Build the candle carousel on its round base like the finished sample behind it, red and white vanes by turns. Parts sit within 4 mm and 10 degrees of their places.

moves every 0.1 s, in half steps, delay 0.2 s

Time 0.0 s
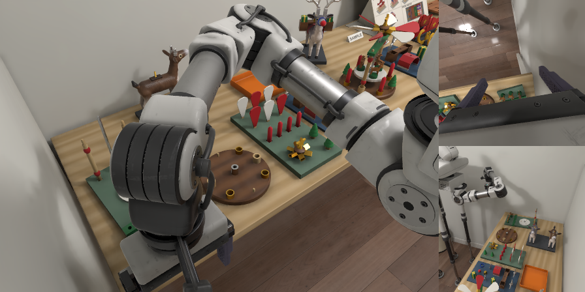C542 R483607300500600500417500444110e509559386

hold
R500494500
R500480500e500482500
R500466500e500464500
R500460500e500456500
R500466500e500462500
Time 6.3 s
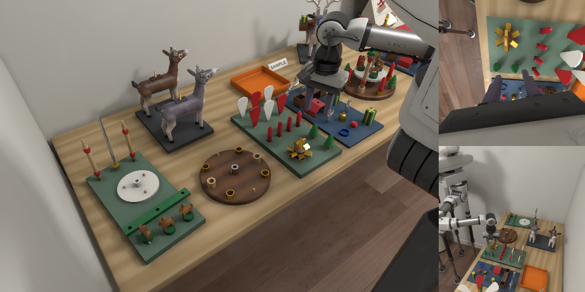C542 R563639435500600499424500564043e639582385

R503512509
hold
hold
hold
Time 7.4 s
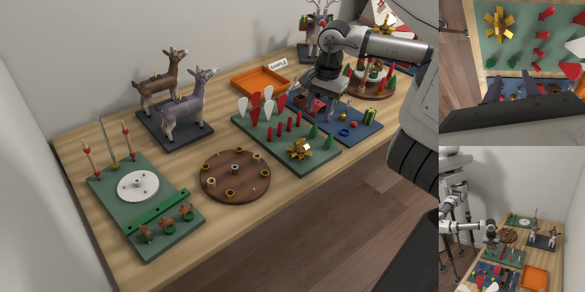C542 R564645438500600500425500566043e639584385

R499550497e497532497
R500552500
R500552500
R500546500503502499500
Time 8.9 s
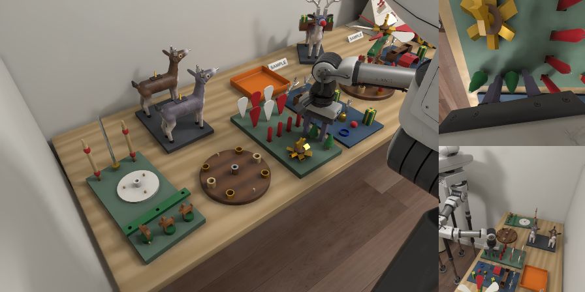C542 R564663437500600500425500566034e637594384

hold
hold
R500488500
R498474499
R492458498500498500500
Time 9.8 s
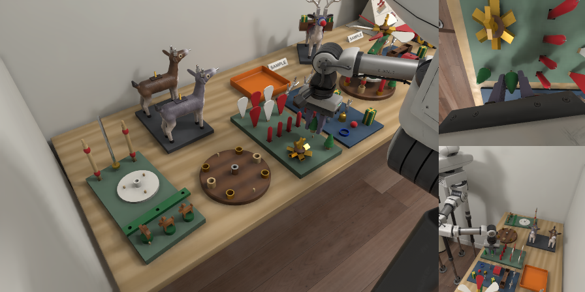C542 R561653436500600501424500565026e636588387

R406478480500480500500
R402490478500478500500
R399496480500480500500
R399502480500480500500
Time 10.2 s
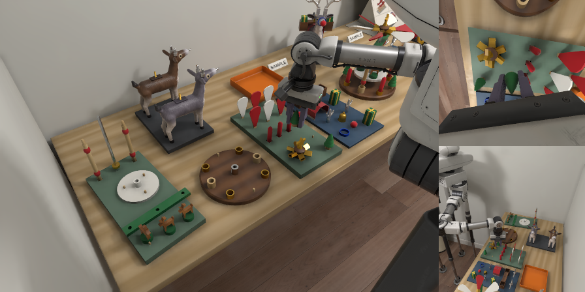C542 R542647432500600501415500553026e624586399

R402506478499480502500e424510545
R402512478499480502500e422516540
R402516478500480500500e414516537
R401520480500478500500
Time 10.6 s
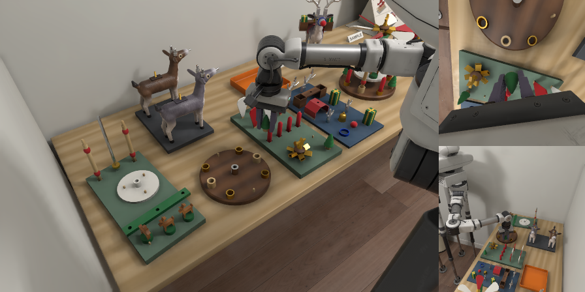C542 R521648427500600500408500539026e607588409

R406524480500480500500
R416528481502484501500
R432530484501488503500
R454528491499492502500
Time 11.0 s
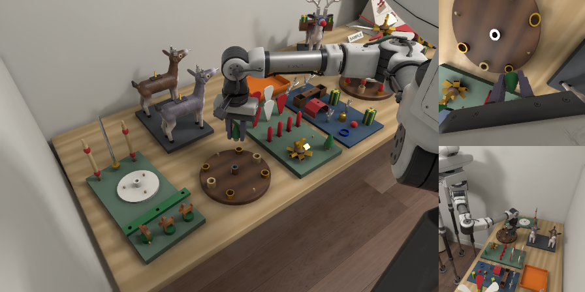C542 R500652422501600500403501525026e588590415

R476522496
R492512498
hold
R500500500
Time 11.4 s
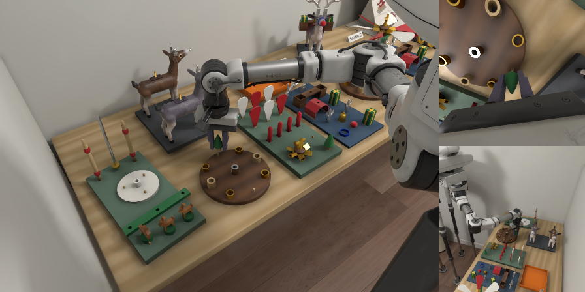C542 R491658421500600500402500520026e582592416

hold
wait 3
R500504500
R500508500
R498510499
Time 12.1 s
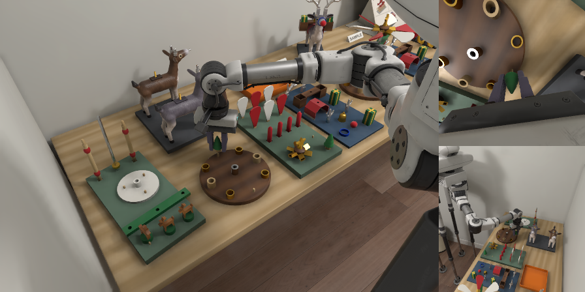C542 R491658420500600500402500520026e582592416

R498512499
R500514500
R500516500
R500516500
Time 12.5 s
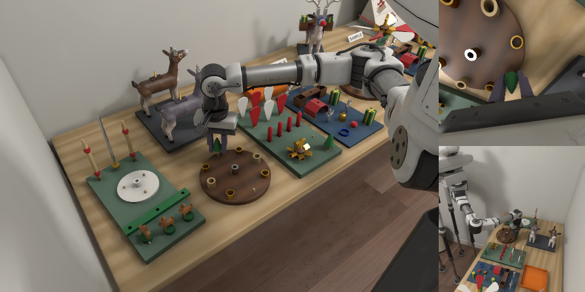C542 R491660420500600500402500520026e581594415

R500516500
R500510500
hold
hold
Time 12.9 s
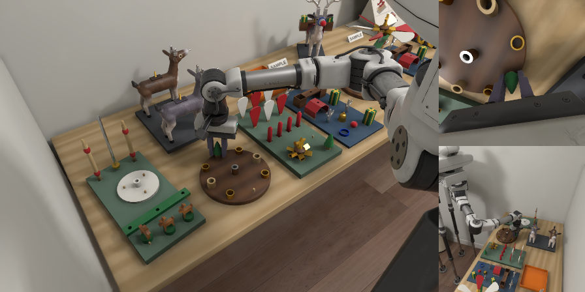C542 R491663420500600500402500520026e581595415

R500504500500500500516
hold
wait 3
R499500502
hold
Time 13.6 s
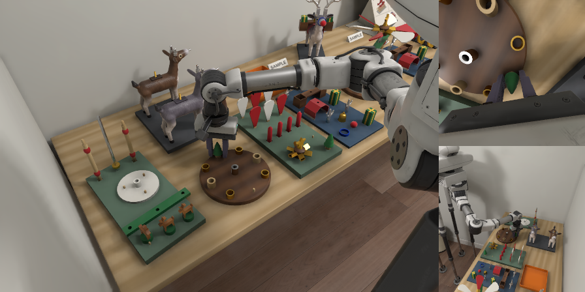C542 R491664420500600500402500520042e581595415

hold
hold
R500488500
R500472500
R500450500e503482503
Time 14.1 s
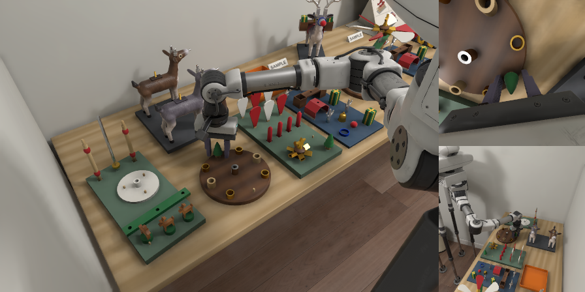C542 R491664420500600500402500520042e581595415

R503434499
R507432498
R519440500
R548456501
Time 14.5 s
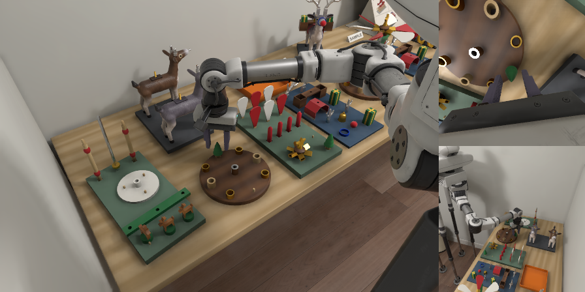C542 R491652420500600500402500520042e582589416

R577470504
R596482504
R604490505e597500467
R606496505e595504460
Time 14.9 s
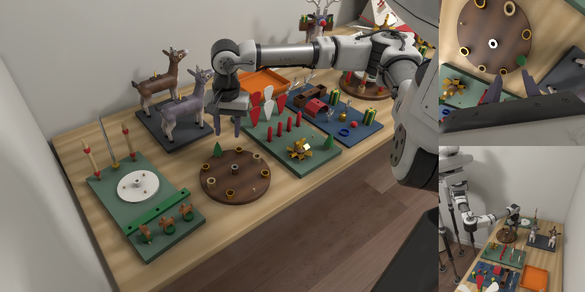C542 R504643421500600500402500520042e597585413

R606500505
R606504503
R606506503
R606508505
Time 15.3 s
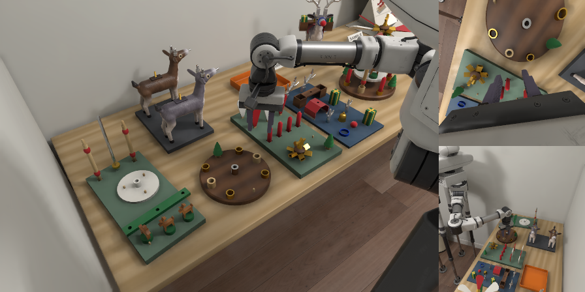C542 R527643422499600500402499520042e619585403

R606510505e580500429
R606510505e573506425
R604510503
R596510502
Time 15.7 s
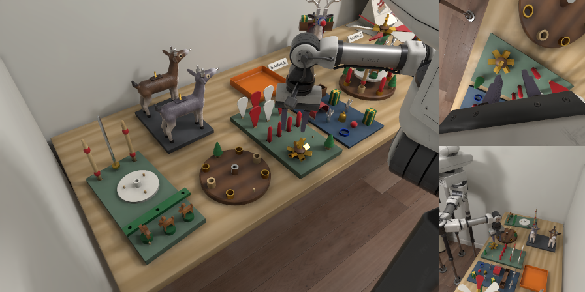C542 R550644423499600500402499520042e636585388

R585510503
R560508503
R537506502
R516502501
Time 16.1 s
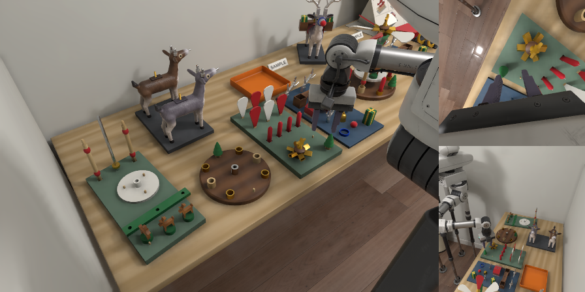C542 R569646424500600500402499520042e646584374

hold
hold
hold
hold
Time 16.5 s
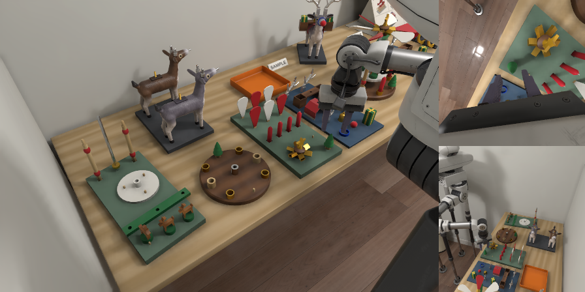C542 R572647424500600500402500520042e647584373

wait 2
R499510502
R499524502
R497538501
R497548501e499530497
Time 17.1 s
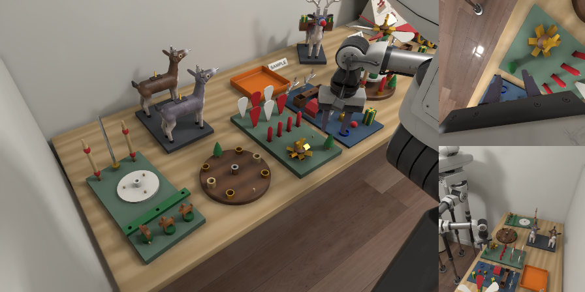C542 R572649425500600500402500520042e647585373

R500552500
R500550500
R500538500
R500524500
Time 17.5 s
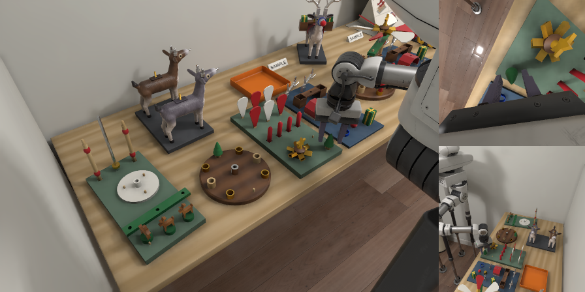C542 R572660425500600500402500520042e646591373

R500512500
hold
R500500500
R500498500500500500460
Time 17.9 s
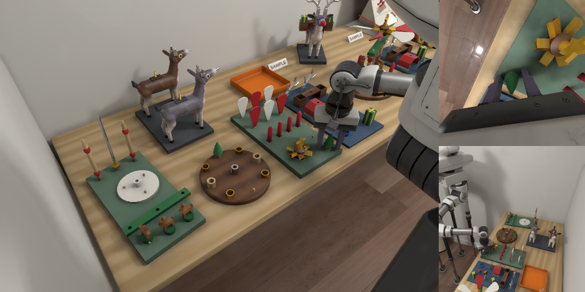C542 R572663425500600500402500520042e646592373

R500498500500500500460
R500500500500500500460
hold
R500500500500500500469
hold
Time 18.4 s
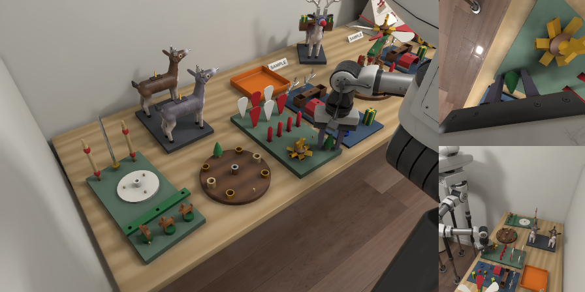C542 R572663425500600500402500520027e646592373

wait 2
R500488500
R500472500
R495450496e504484499
R487434489
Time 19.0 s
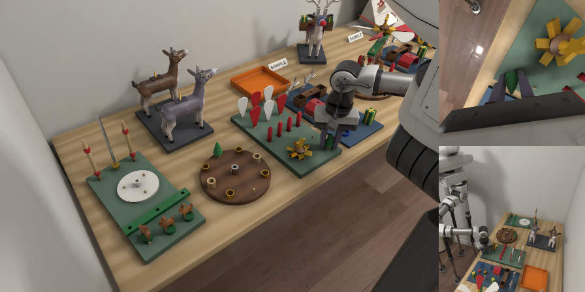C542 R572661425500600500402500520026e646591373

R464430475500500500500
R439438461
R421460451
R411484443
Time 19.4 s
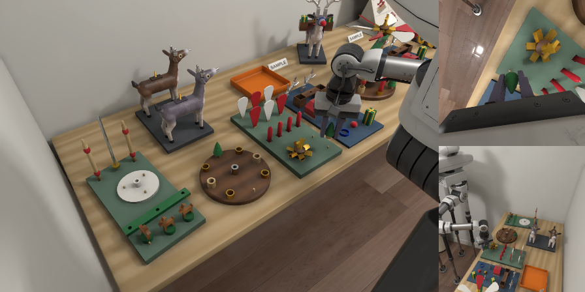C542 R567648421500600501402500521026e645585376

R408502440e451516560
R408514440e441524563
R408522440e433528564
R410528441e424528564
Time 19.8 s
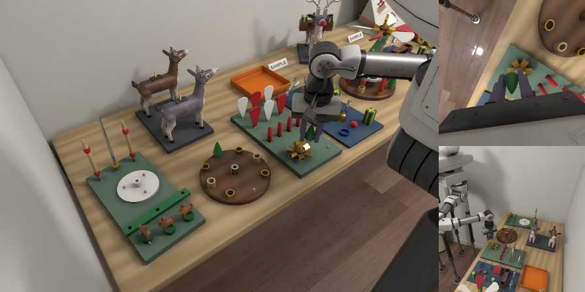C542 R548645408500600500402500520026e634587389

R412532442500500500500e417530561
R413534444e410534557
R418534448e411538547
R429534454
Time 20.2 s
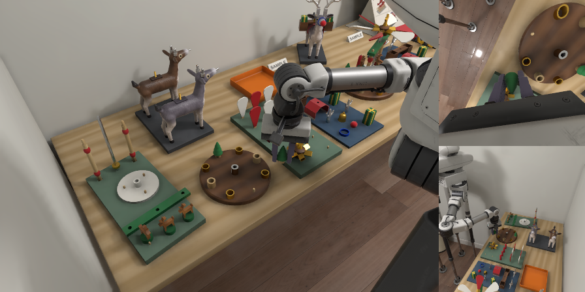C542 R528651395500600500402500521026e616594403

R450524467
R469516479
R486506491
hold
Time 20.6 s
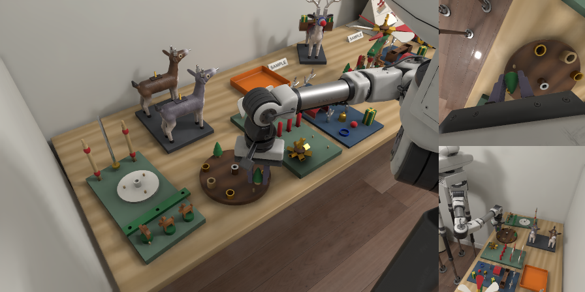C542 R515657386500600500402500521026e602599409

R500500500
hold
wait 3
R502504501
R502508501
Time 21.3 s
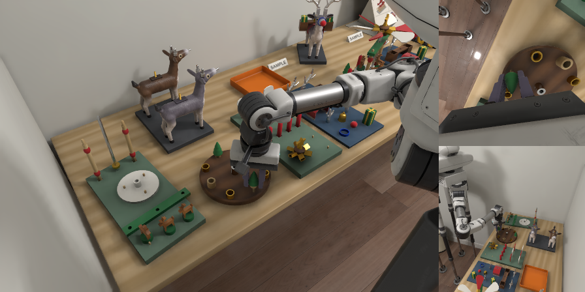C542 R514658386500600500402500520026e602599409

R502510501
R500512500497500501500
R500514500
R500516500
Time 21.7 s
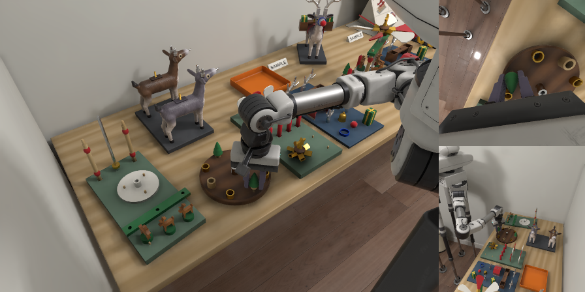C542 R514660386500600500402500521026e603600408

R500516500
R500516500
hold
R500504500
